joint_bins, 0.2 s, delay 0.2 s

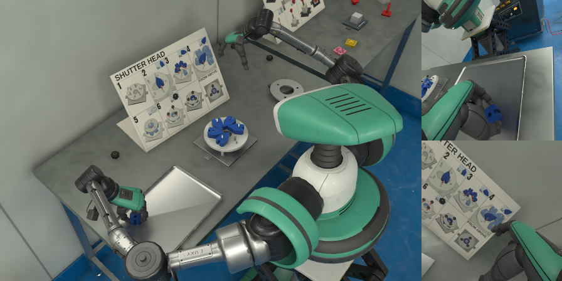R joints 81 57 -46 99 -116 89 -149, 578 -292 221, -1 0 -100, 100 0 -1, 96, tips 15 -12 123, 23 106 124, 6 106 125, -10 40 66, -21 39 60. L joints 82 58 -77 77 114 -104 -115, 462 321 24, 0 1 -100, 72 69 1, 18, tips 15 -23 124, 16 -68 125, 7 -44 69, -10 -40 61, -21 -40 55. Torso joints 221. Base. Camera -148 669 1152, 43 -50 -75, -75 -66 0

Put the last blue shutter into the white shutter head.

128 128 128 128 128 128 128 255 128 128 128 128 128 128 128 128 128 128 128 128 128 128 128 133 130 132 133 131 122 135 8 128 128 128 128 128 128 128 128 126 128 127 127 127 128 126 128 128 128 128
